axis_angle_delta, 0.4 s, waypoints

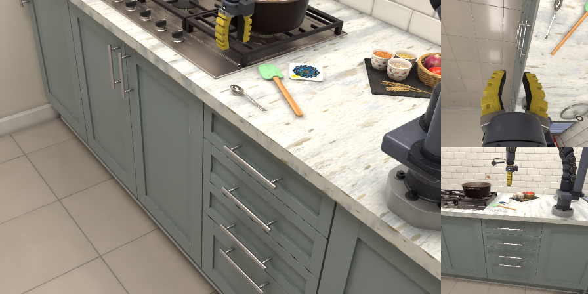R 397 196 404, 5 -5 -100, 1 -100 5, 30. Camera -383 832 875, 63 -50 -60, -60 -80 3

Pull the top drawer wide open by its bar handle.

position: -5.4 1.4 -14.3; rotation: -0.76 -0.63 0.16 16.3; gripper: 2.5
